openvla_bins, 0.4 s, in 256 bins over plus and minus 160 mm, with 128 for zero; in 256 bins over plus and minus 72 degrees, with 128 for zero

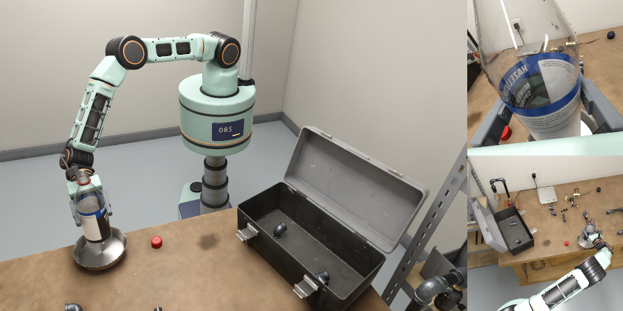R -375 166 885, 48 66 -58, -87 28 -40, 69. Camera 843, 5 -81 -58

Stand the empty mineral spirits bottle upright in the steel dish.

128 133 131 128 128 128 213
